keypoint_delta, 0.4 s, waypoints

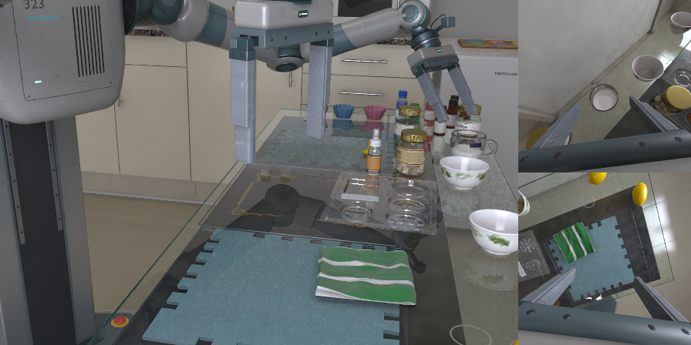R 31 205 688, 0 100 0, -65 0 -76, 128. L 469 330 1330, 36 82 -44, -77 0 -64, 109. Camera 1189, 0 34 94, 100 -1 0

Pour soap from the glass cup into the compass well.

R500500500500500500500500500 L516537483
